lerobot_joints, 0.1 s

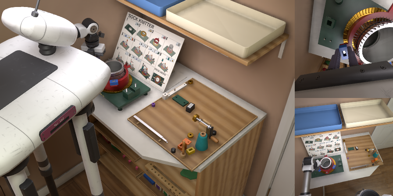R joints -87 99 83 107 79 94 -41, 637 258 135, -1 0 -100, 35 -94 0, 21. Torso joints 570. Base. Camera -428 -785 1179, 62 42 -66, 55 -84 -2
{"j1.pos": -87.5, "j2.pos": 98.7, "j3.pos": 83.4, "j4.pos": 107.3, "j5.pos": 79.4, "j6.pos": 93.9, "j7.pos": -41.2, "grip.pos": 19, "t1.pos": 570.4, "forward.pos": 0.0, "left.pos": 0.0, "turn_left.pos": 0.0}

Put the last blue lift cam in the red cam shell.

{"j1.pos": -87.5, "j2.pos": 98.5, "j3.pos": 83.7, "j4.pos": 107.4, "j5.pos": 79.7, "j6.pos": 93.7, "j7.pos": -41.2, "grip.pos": 0, "t1.pos": 570.4, "forward.pos": 0.0, "left.pos": 0.0, "turn_left.pos": 0.0}
